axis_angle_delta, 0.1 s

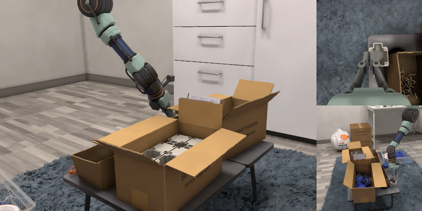R 207 231 317, 0 62 -79, 100 0 0, 1. Base. Camera 964 -716 696, -63 73 -27, 76 65 -3

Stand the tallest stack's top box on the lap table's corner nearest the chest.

position: 0.1 0.0 -0.5; rotation: -0.97 -0.23 0.13 0.2; gripper: 0.0
